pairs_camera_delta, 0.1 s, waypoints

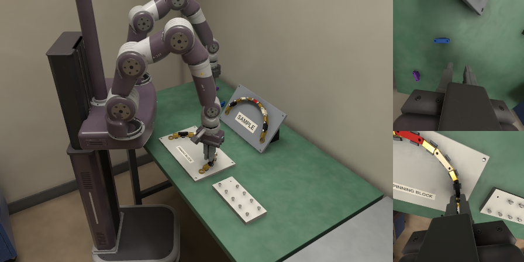R 49 97 1293, 0 81 58, 88 28 -38, 10. L 64 -206 1650, -1 81 59, -77 37 -52, 26. Base. Camera 1753, 1 -81 -59

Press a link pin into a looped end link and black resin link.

R: position x=+0 y=+5 z=+4 rotation rx=+0.0 ry=+0.0 rz=+0.2 grip=-10 | L: position x=+0 y=+0 z=+0
